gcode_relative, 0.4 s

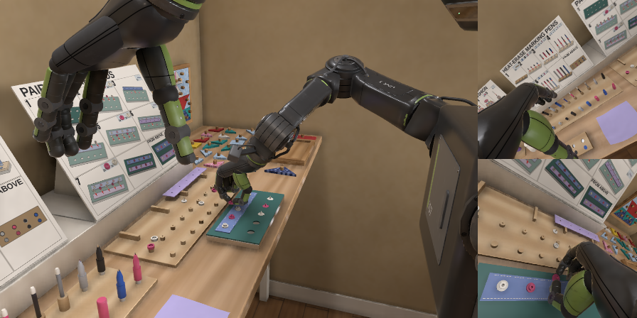R 493 -176 32, 1 0 -100, 92 -38 1, 3, tips 17 34 106, 18 58 108, 6 44 66, -10 42 59, -21 41 53. L 424 285 327, 0 0 -100, -100 0 0, 96, tips 15 12 123, 21 -106 124, 4 -106 125, -13 -107 122, -28 -104 102. Base. Camera 214 566 435, 31 -89 -34, -94 -33 0

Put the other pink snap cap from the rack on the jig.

T1 G91 G1 X-49.5 Y23.2 Z0.0 A0.0 B0.3 C-13.1 S0.0
T2 G91 G1 X0.2 Y0.4 Z-0.2
